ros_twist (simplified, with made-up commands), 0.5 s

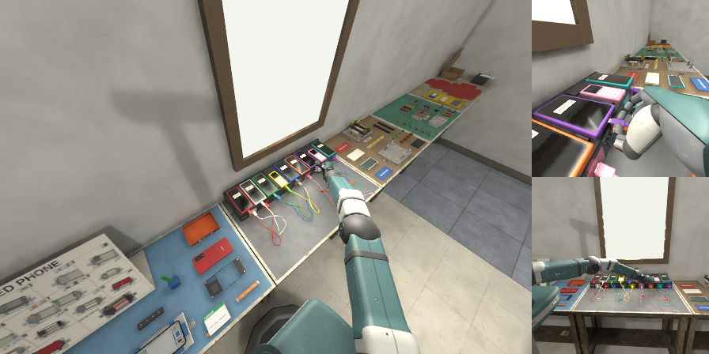R 660 605 61, -1 68 -73, 100 2 0, 1, tips 18 35 106, 20 57 108, 6 45 62. Base. Head 52 50. Camera -12 234 825, 40 51 -77, 79 -62 0

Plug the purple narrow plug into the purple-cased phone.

twist: {linear: {x: 0.000, y: 0.000, z: 0.000}, angular: {x: 0.00, y: 0.00, z: 0.00}}
gripper: {position: 0.000}
thumb: {thumb_x: 0.001, thumb_y: 0.005, thumb_z: -0.005}
index: {index_x: 0.002, index_y: -0.006, index_z: -0.005}
middle: {middle_x: 0.000, middle_y: 0.000, middle_z: 0.000}
cmd_vel: {linear: {x: 0.000, y: 0.000}, angular: {z: 0.000}}
head: {pan: 0.00, tilt: 0.00}
